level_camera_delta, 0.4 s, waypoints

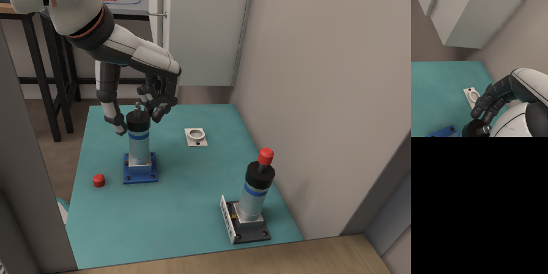R -94 317 454, 2 100 -1, 66 -1 75, 52, tips 21 30 177, 34 103 178, 9 103 178, -14 57 94, -30 55 84. Camera 450, 7 61 79, 99 -11 0

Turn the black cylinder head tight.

R501501499501470502499t500500500m500500500r500500500l500500499
